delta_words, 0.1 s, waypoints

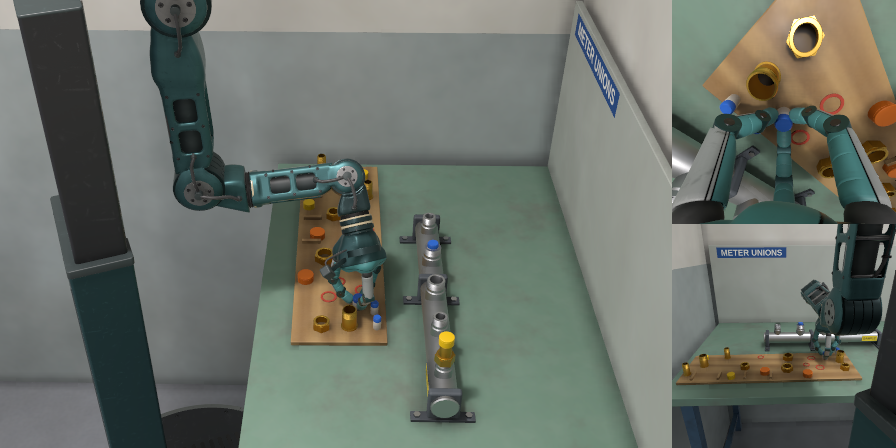R 42 1102 1246, 0 100 0, -34 -1 94, 16, tips 0 -17 152, 14 8 152, -14 8 152. Base. Camera 1960, 0 60 80, 100 0 0

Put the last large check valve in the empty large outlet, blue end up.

R right 2 up 17 near 1 ccw 1 close 14t500513494i483491490m515491491 B501500500
